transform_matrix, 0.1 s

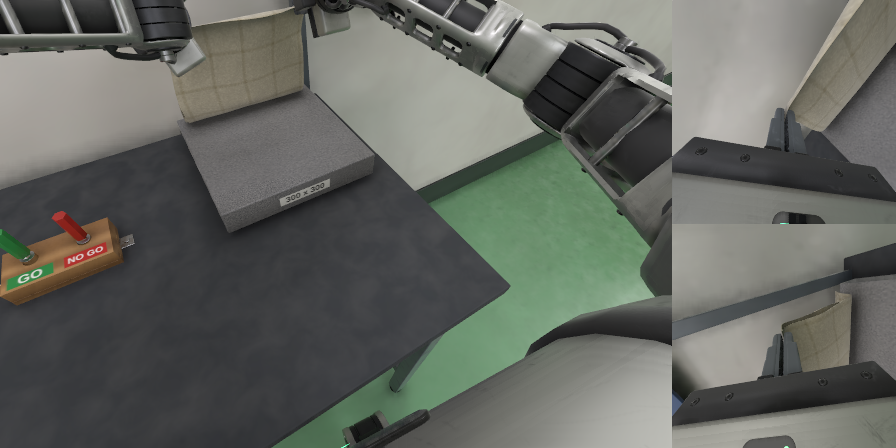R 727 -238 246, 90 10 -43, -43 -5 -90, 2. L 702 -11 244, 91 0 -42, -40 -34 -85, 2. Base. Head -24 52. Camera 109 -31 455, 56 -25 -79, -41 -91 0
right matrix: 0.107 -0.426 0.898 0.727 -0.994 -0.046 0.096 -0.238 0.001 -0.903 -0.429 0.246; gripper: 0.002
left matrix: 0.145 -0.397 0.906 0.702 -0.942 -0.335 0.004 -0.011 0.302 -0.855 -0.422 0.244; gripper: 0.002
base: 0.000 0.000 0.000
head: -0.419 0.907

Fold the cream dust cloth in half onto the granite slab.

right matrix: 0.107 -0.460 0.881 0.695 -0.994 -0.047 0.096 -0.242 -0.002 -0.887 -0.463 0.220; gripper: 0.000
left matrix: 0.147 -0.435 0.888 0.669 -0.959 -0.282 0.021 -0.015 0.242 -0.855 -0.459 0.218; gripper: 0.000
head: -0.418 0.905
